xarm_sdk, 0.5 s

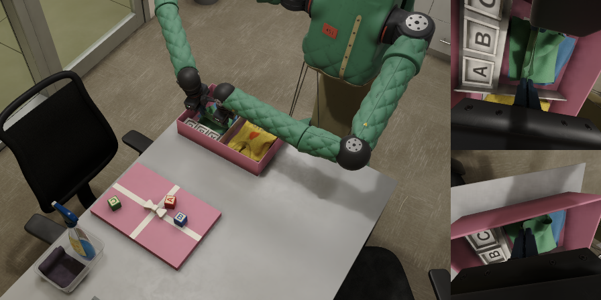R 579 -361 821, -22 12 -97, -98 -6 21, 2. L 573 -255 821, -20 -12 -97, -98 -3 21, 2. Base. Camera 1670 474 2324, -51 -34 -79, -56 83 1
right.set_servo_cartesian([579.2, -360.7, 820.7, 167.6, 7.6, -88.1])
right.set_gripper_position(18)
left.set_servo_cartesian([573.4, -254.5, 820.8, 167.8, -6.5, -86.8])
left.set_gripper_position(15)
base.move(0.0, 0.0, 0.0)

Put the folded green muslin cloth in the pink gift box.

right.set_servo_cartesian([594.6, -361.1, 809.8, 167.1, 7.7, -86.2])
right.set_gripper_position(19)
left.set_servo_cartesian([586.7, -254.8, 808.9, 167.1, -5.6, -84.7])
left.set_gripper_position(0)
base.move(-0.1, 0.0, 0.0)
